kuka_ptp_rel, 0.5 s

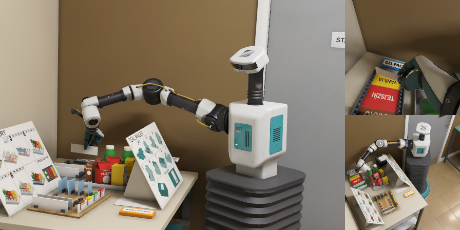R joints -32 114 55 -95 83 -40, 316 -750 973, 11 -36 -93, -91 -40 4, 0, tips 15 39 124, 24 52 125, 6 53 125, -10 42 56, -22 42 51. Torso joints 286. Base. Camera 1637 1090 1470, -71 -69 -14, -70 71 5

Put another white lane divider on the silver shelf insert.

PTP_REL {A1 -1.59, A2 -5.09, A3 -2.72, A4 -4.66, A5 -9.95, A6 -6.71}
SET_thumb({thumb_x 1.6, thumb_y 0.4, thumb_z -0.2})
SET_index({index_x -0.3, index_y -1.9, index_z -1.0})
SET_middle({middle_x 0.7, middle_y -1.0, middle_z -1.5})
SET_ring({ring_x -0.9, ring_y 1.6, ring_z -0.2})
